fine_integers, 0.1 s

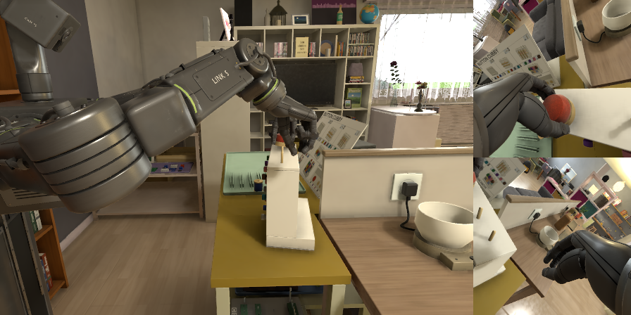R 583 -282 1061, 14 0 -99, 99 -3 14, 6, tips 12 30 105, 20 48 105, 5 48 105, -8 34 56, -17 33 50. L 668 -38 1021, -14 -5 -99, -96 -23 15, 40, tips 13 -7 105, 20 -60 105, 6 -59 105, -8 -36 47, -18 -35 43. Base. Camera 308 -769 1200, 27 92 -27, 96 -29 -2
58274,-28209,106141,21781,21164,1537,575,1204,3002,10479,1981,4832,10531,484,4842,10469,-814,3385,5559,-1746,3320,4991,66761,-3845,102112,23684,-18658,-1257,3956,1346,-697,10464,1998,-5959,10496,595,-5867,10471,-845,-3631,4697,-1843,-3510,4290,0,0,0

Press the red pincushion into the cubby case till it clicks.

58272,-28212,106136,21776,21159,1525,557,1163,3057,10407,1914,4766,10522,484,4851,10472,-822,3392,5494,-1727,3321,5005,66774,-3941,101811,23680,-18655,-1261,2488,1347,-1697,10464,1899,-5158,10396,546,-5517,10322,-851,-3643,4668,-1807,-3439,4303,4,21,-1
